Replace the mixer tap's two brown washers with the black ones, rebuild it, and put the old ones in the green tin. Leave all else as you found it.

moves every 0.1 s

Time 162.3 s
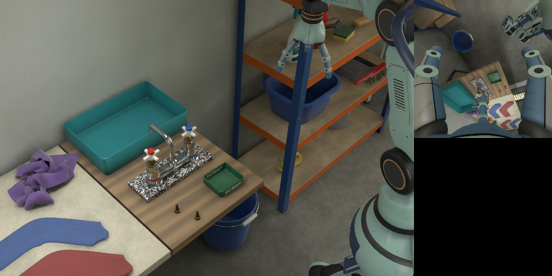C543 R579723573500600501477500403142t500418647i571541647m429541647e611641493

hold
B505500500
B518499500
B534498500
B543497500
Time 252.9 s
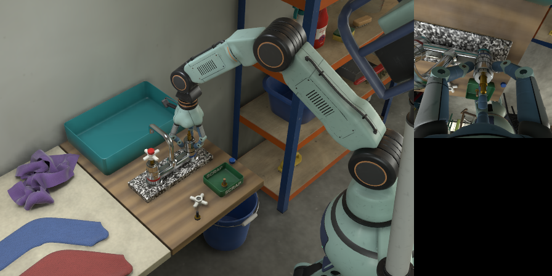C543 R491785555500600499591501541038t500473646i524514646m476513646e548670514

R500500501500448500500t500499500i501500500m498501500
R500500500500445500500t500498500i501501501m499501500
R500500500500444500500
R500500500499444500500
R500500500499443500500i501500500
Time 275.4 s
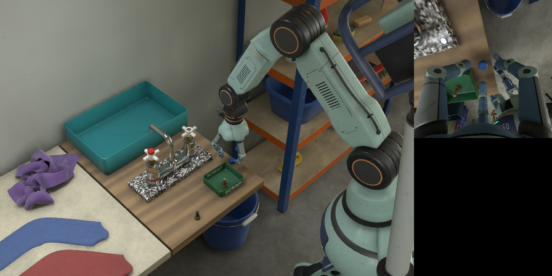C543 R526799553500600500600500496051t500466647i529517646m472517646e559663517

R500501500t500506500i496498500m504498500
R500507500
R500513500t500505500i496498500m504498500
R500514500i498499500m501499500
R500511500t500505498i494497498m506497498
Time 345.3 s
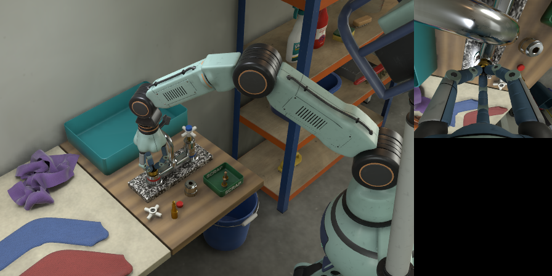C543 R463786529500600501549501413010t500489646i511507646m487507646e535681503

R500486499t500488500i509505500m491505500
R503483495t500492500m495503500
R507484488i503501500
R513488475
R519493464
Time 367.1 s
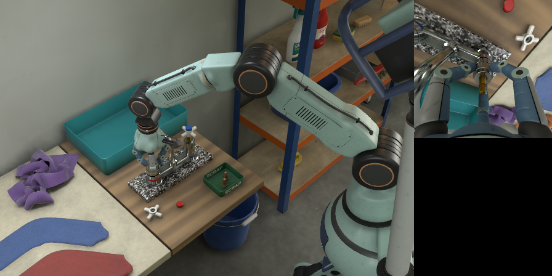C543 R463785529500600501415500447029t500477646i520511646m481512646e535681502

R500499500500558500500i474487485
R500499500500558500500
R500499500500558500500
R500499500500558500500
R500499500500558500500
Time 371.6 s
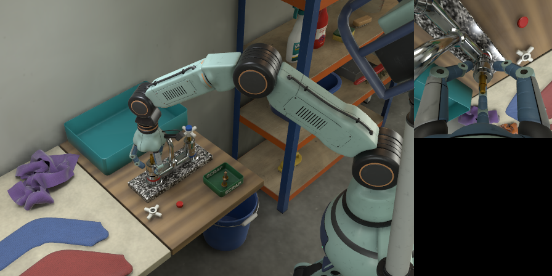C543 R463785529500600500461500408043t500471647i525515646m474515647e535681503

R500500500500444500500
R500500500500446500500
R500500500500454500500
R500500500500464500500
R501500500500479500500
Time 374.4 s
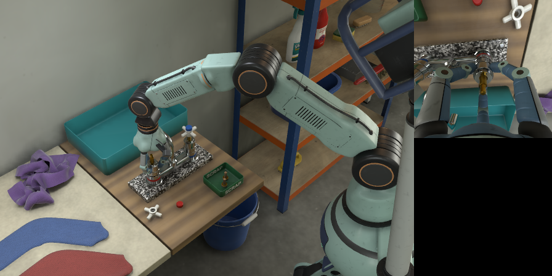C543 R463785529500600500401500487029t500478646i520511646m481511646e535681503

R500500500500558500500
R500499500500558500500
R500499500500557500500
R500500500501558500500
R500500500501558500500
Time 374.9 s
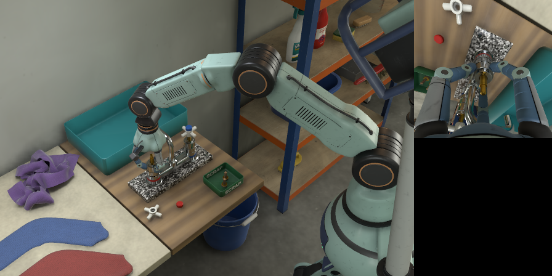C543 R463786529500600500451500587029t500478646i520511646m481511646e535681503

R499499500500558500500
R500499500500558500500
R500500500500558500500
R500500500500557500500
R500499501500558500500
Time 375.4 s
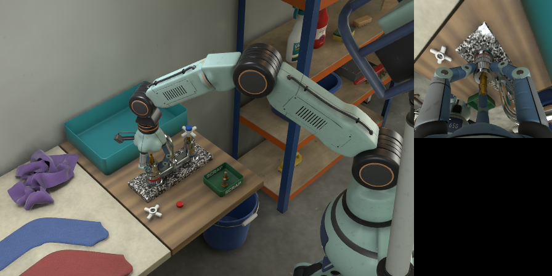C543 R463786529500600499553501585029t500478646i520511646m481511646e535681503

R500500501500556499500
R500500501500548499500
R500499501500538500500
R500499500501522500500
hold
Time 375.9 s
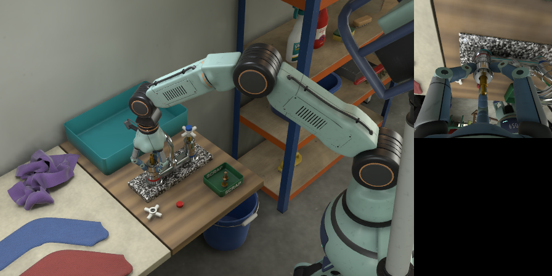C543 R463786529499600500594501534029t500478646i520511646m481511646e535681503

R500500501500501500500
Rt500516493i481490490m519488490
Rt500512495i485492493m515491493
R500500501500499500500t500504498i495497498m505497498
R500500500500497500500t500499500i501500500m500501500
R500500500500494500500t500497500i503501500m498501500
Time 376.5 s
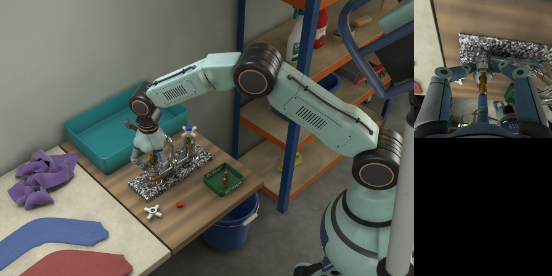C543 R463786529499600500594501534031t500477646i520511646m479512647e535681503

R500500500500489500500t500496500i504502500m497502500
R500500500500478500500
R501500500500465500500
R500500500500452500500t500499500m499501500
R500500500500445500500t500499500i501501500
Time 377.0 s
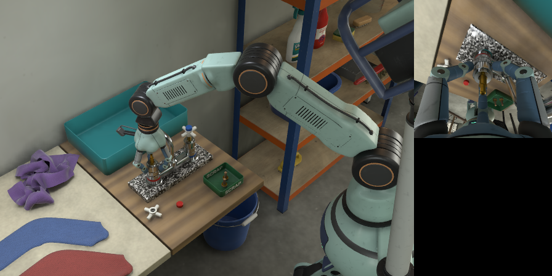C543 R463785529500600500564501577039t500472646i524514646m476514647e535681503

R500500500500442500500t500499500
R500500500500440500500t500499500m499501499
R500500500500441500500t500499500
R500500500500442500500m499501500
R500500500499441500500
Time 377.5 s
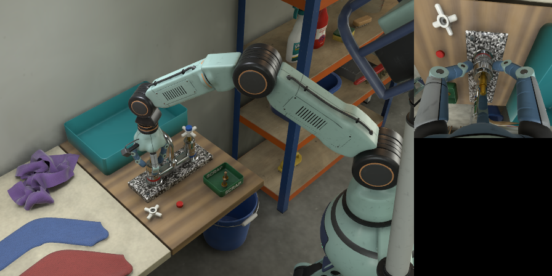C543 R463785529500600500461500592042t500471646i525514646m475515646e535681503

R500500500499441499500
R500500500500441500500
R500500500500440500500
R500500500500441500500
R500500500500440500500
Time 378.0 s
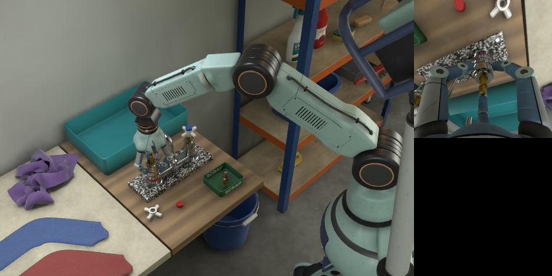C543 R463786529501600500400501507043t500471646i525514646m474515647e535681503

R500500500500441500500
R500500500500441500500
R500500500499440500500
R500500500499440500500
R500500500500440500500
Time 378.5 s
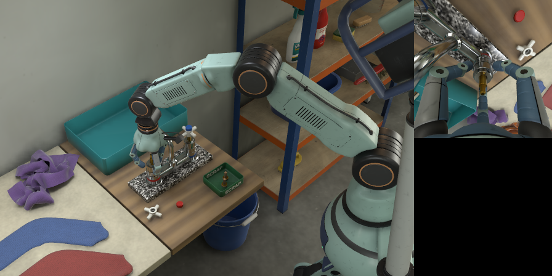C543 R463785529500600500440500420043t500471646i525514646m474515647e535681503

R500500500500441500500
R500500500500440500500
R500500500500442500500
R500500500500451500500
R500500500500461500500
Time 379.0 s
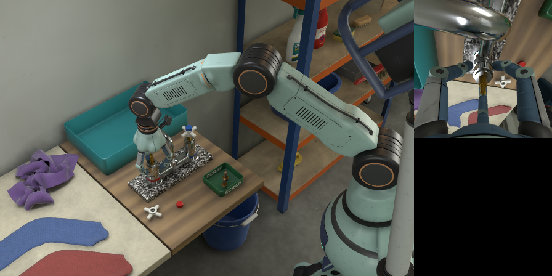C543 R463785529500600501549501413043t500471646i525514646m474515647e535681502

R500500500500478500500
R500500500500493500500
hold
hold
Rt500505500i497498500m504497500
hold
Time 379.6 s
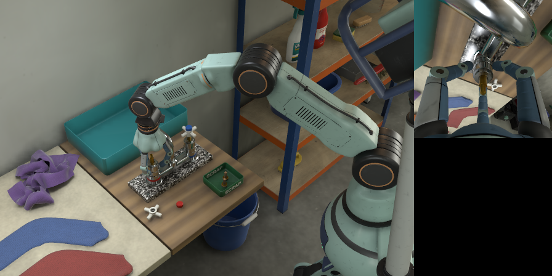C543 R463785529500600501565501424042t500471646i525514646m474515647e535681502

Rt500505500i497498501m504497500
Rt500505500i497498500m505498500
Rt500505500i496498500m505498500
Rt500507497i491495496m509495496
Rt500523488i471484482m528483481
Rt500535476i458476463m542476462
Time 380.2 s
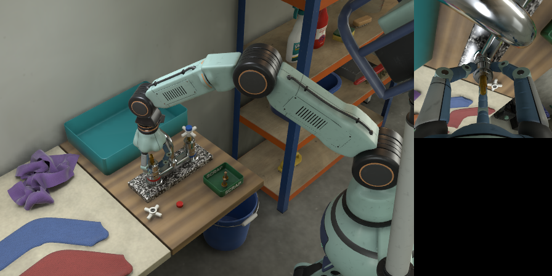C543 R463786529500600501565501424030t500478646i521512646m480511646e535681503

R500500500500508500500t500539471i455474456m544474455
R500499500500522500500t500538472i456475457m544474456
R501499499500537500500t500537473
R501499499500549500500i455477458
R501499499500556500500
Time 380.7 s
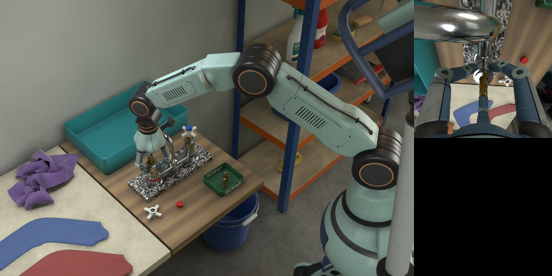C543 R463786529500600500520500402027t500480645i520510645m481512646e535681503

R500499499500558500500
R500499499501559500500
R500499499501560500500
R500499499500559500500
R499499500500559500500
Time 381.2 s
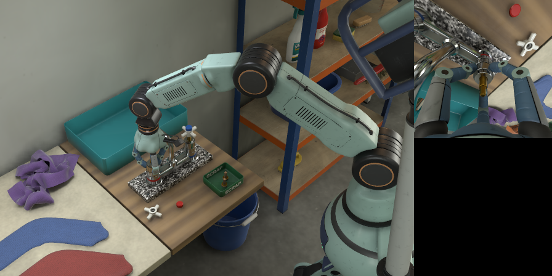C543 R463786529500600500422500437027t500480645i520510645m481512646e535681503

R499499500500558500500
R499499500500558500500
R499499500500559500500i455477458m543472456
R499499500501560499500
R500499501500559499500
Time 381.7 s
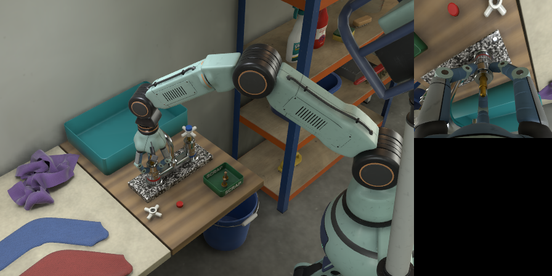C543 R463786528501600500408500540027t500480645i520511645m481512646e535681502

R500499501500559500500
R500499501500559500500
R500499501500559500500
R501499501500559500500
R501499501500559499500
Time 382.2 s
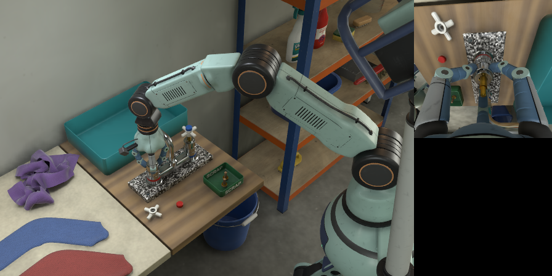C543 R463786528500600499483501598027t500480645i519511645m480511646e535681503

R501499501500555499500
R501499501500548500500i455478459
R501499501500539500500
R501499501500532500500
R501499501500526500500i452482458m540470457
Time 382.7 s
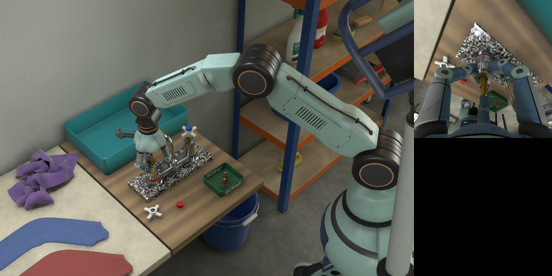C543 R463786528500600499568501573028t500480645i523506645m484515645e535681503

R500498501500521500500
R500498502500515500500i449487458m537466457
R500498502500508500500m535464456
Rt501536474i448489458m535462456
hold
Rt501537474i448490458m534461455
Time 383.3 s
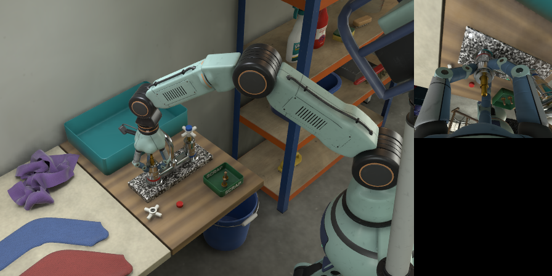C543 R463786528500600499582501557028t500480645i523506645m487517645e535681503

Rt500521490i465491481m525474479
Rt500501500i500498500m501500500
R500497502t500498500i502500500m498501500
R500497502t500497500i503501500m497502500
R500494501t500491499i507507500m488503500
R500488500t500487499i507510500m485504500
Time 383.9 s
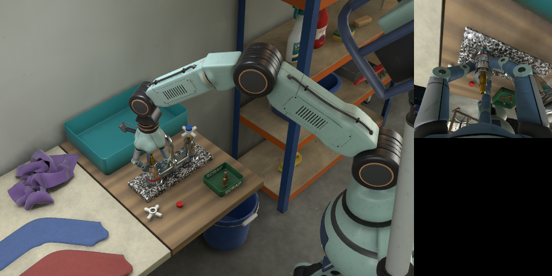C543 R463785529499600499583501556039t500473646i528507646m482520646e535680503

R501479500t500490500i504509501m487500501
R501470500t500496501i501506501m493498501
R500466497500497500500i500504501m497497501
R500471493500491500500m499498500
R500482485500479500500
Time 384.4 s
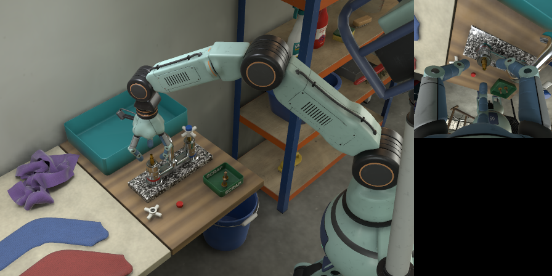C543 R463770527499600499579501561056t500464646i531517647m469519647e539674501

R500494474500465499500
R500507467500456499500
R500519464500452500500
R501528465500452500500
R501535468499456500500
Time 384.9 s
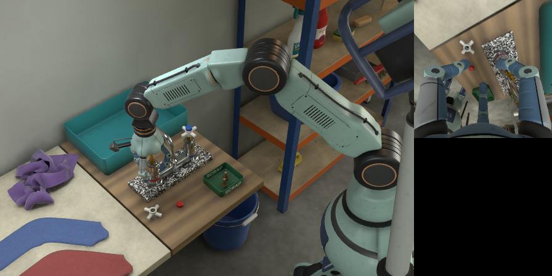C543 R463775511500600500513500599056t500464646i531518647m469518646e538673493

R500540474499465500500
R500543481500474500500
R500538488500484500500
R501529494499492500500
R500518498499497501500
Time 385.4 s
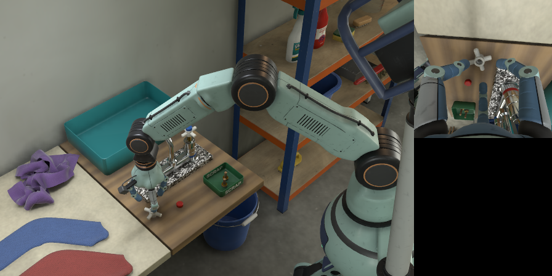C543 R463795501501600500470501595056t500464646i531518647m469518646e532681490

R500507500
hold
hold
hold
R500509501
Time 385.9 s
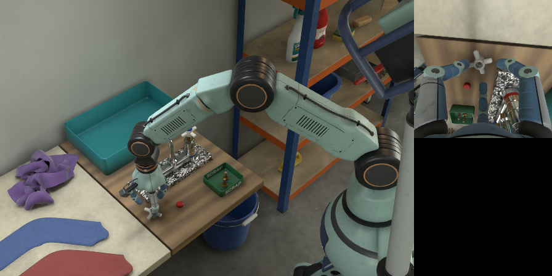C543 R463797501500600499470501595056t500464646i531518647m469518646e532682491

R500517501500501500500
R500518501
R500514500
R500508500
R500503500
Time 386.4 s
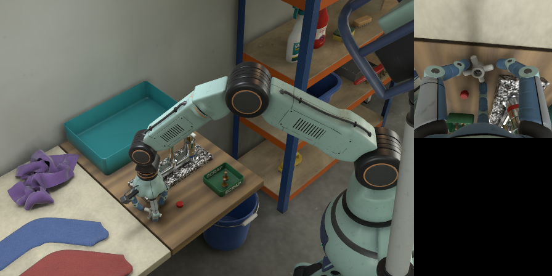C543 R463805502500600499470501596056t500464646i531518647m469518646e529686491

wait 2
Rt500505500i495497500m504497500
hold
Rt500505500i495497500m504497500
Rt500505500i495497500m504498500
Rt500505500i495497500m504498500
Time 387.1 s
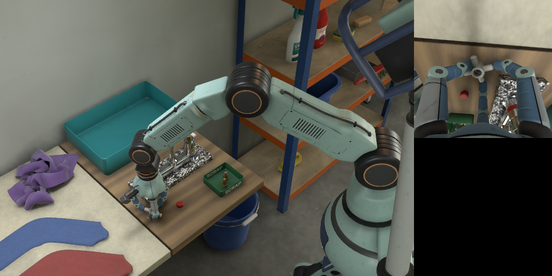C543 R463805502500600499470501596044t500470647i526515647m474515646e529686491

Rt500499500i499500499m504498500
Rt500502499i495498498m503498499
Rt500506498i491495496m507496497
Rt500510496i488493495m510494495
Rt500510497m510494496
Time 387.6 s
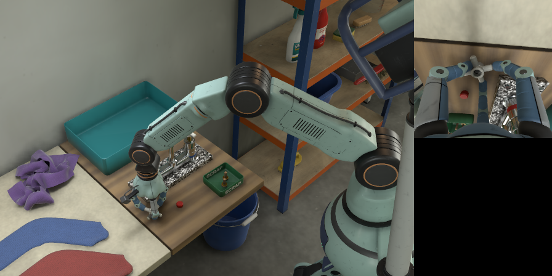C543 R463805502500600499470501596040t500471646i524514646m476514646e529686491

R500495500
R500486500
R500474503500501500500i490493496
R500461507500502500500
R500453514500504500500
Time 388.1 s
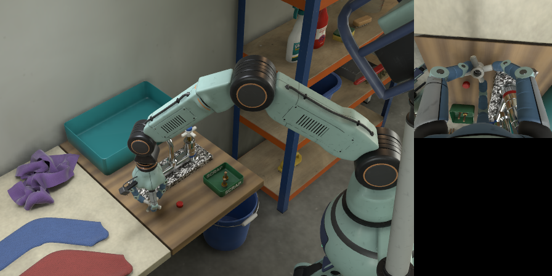C543 R463794503500600499472501596040t500471646i524514646m476514646e533680491

R500452521500507499500
R500455528500509499500
R499460534500511500500
R499467539500512500500
R499474543500513499500
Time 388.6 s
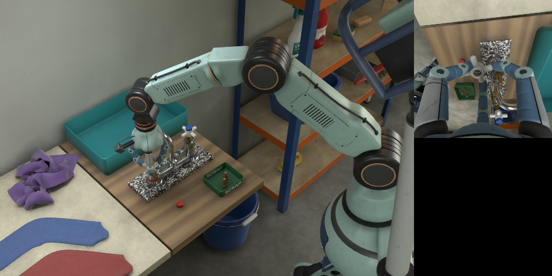C543 R463773517500600499487501599040t500471646i524514646m476514646e539673497

R500484538501512499500
R500497527501509500500
R500503515500505500500
hold
Ri490492496m509493496
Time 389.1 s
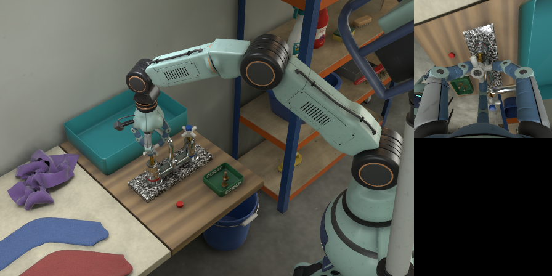C543 R463768531501600499503501600040t500471646i524514646m476514646e539675503

R500500500501500500500
hold
hold
R499504500
R499508500
